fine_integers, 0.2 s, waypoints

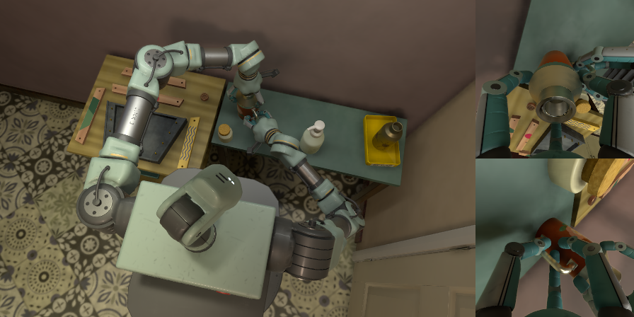R 504 -26 62, 60 53 -60, 50 34 80, 15, tips 0 -16 146, 13 8 147, -14 7 147. L 557 4 126, 1 -1 -100, -58 -81 0, 77, tips 0 48 146, 39 -24 146, -42 -20 146. Base. Camera -32 -98 1238, 30 8 -95, 20 -98 -1
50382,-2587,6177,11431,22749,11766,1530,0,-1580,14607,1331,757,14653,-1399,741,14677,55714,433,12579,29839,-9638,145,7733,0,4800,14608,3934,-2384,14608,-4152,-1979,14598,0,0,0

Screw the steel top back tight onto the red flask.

50714,-2939,6176,11352,22729,11685,1566,0,-1553,14664,1357,785,14668,-1420,778,14692,55502,698,12230,29725,-10250,16,6256,0,1969,13935,-241,-43,12713,441,-459,12696,0,2,-3
